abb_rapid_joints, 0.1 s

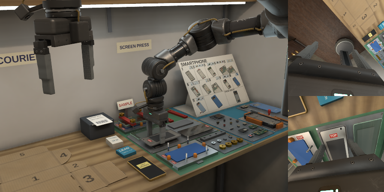R joints 82 15 -116 69 -61 2 -94, 581 -180 888, 0 0 -100, 87 -49 0, 75. L joints 137 38 -133 99 -75 33 141, 517 366 1258, 0 0 -100, 0 -100 0, 110. Torso joints 864. Base. Camera 133 802 1391, 43 -85 -29, -90 -44 -3
T_ROB_R: MoveAbsJ [81.8,14.6,-115.9,69.0,-61.2,2.4,-93.9], vmax, fine, tool0;
T_ROB_R: g_MoveTo 74.8;
T_ROB_L: MoveAbsJ [137.3,38.3,-133.1,98.9,-74.9,33.4,141.2], vmax, fine, tool0;
T_ROB_L: g_MoveTo 110.0;
Set_torso [864.5];
Set_base [0.0,0.0,0.0];

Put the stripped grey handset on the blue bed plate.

T_ROB_R: MoveAbsJ [84.4,16.4,-114.1,76.2,-64.0,0.9,-89.5], vmax, fine, tool0;
T_ROB_R: g_MoveTo 68.8;
T_ROB_L: MoveAbsJ [137.4,38.4,-133.1,99.0,-74.9,33.3,141.2], vmax, fine, tool0;
